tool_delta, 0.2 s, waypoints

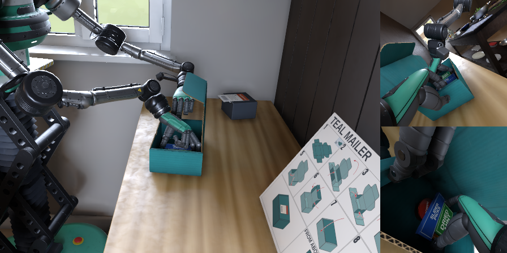R -9 555 957, -2 94 -34, 100 0 -7, 96, tips 15 -12 123, 24 104 125, 6 106 126, -10 41 66, -22 39 60. L -19 513 1111, -3 90 -43, 7 44 90, 6, tips 16 -35 124, 25 -56 125, 6 -56 125, -10 -43 56, -22 -42 51. Base. Camera 1419, 2 43 90, 100 -5 0

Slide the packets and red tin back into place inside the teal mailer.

R489499472t500500500i500502499m500500500l500500500 L500500500500500500494i500500500r500500500l500500500 B500500500
